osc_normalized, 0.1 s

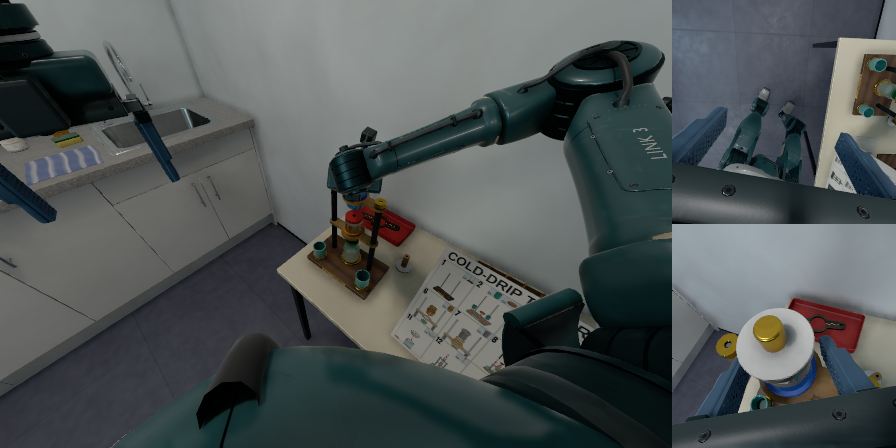R 540 -225 336, 68 -37 -64, -47 -88 1, 70. L 389 152 514, 0 0 -100, 33 -94 0, 110. Base. Head -18 45. Camera 107 -26 666, 67 -22 -71, -32 -95 0

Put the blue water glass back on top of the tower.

[-0.067, 0.035, 0.024, 0.000, 0.000, 0.000, -0.27, 0.000, 0.000, 0.000, 0.000, 0.000, 0.000, -1.00, 0.000, 0.000, 0.000, 0.000, 0.000]
